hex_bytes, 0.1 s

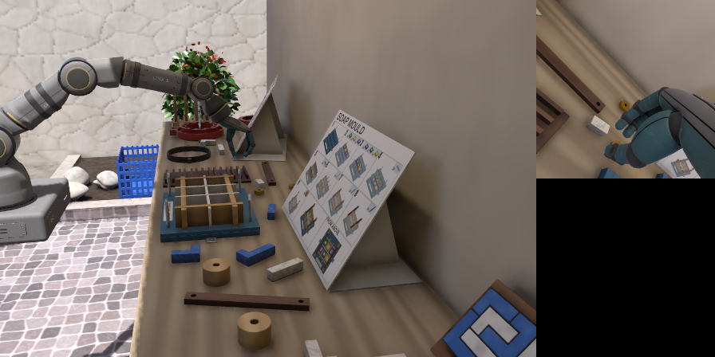R -83 376 1366, 0 100 0, 99 0 11, 20, tips 13 23 105, 17 55 106, 3 55 105. Base. Camera 490, 0 32 95, 100 0 0

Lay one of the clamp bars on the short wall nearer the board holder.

809807806800800800C218008008008008008008008008008A58B7800
